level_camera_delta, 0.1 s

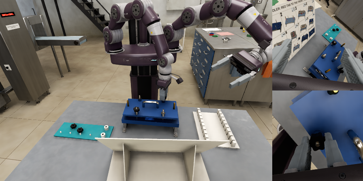R 136 502 739, 0 100 0, -49 -1 -87, 28. L 328 278 541, -89 40 -21, -34 -29 90, 94. Base. Camera 651, -2 52 85, 100 4 0

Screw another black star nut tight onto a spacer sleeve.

R502500499500503499472 L500500500
